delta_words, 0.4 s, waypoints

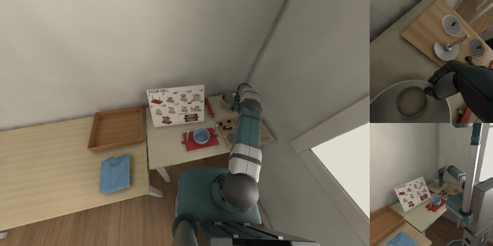R 416 811 706, -8 80 59, 11 60 -79, 0, tips 15 40 124, 21 53 125, 4 54 125. Base. Head 2 56. Camera 863, 0 83 55, 100 0 0

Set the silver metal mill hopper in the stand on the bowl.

R left 24 up 58 near 32 ccw 12t501517493i499490496m501493497 B500500499 E500500
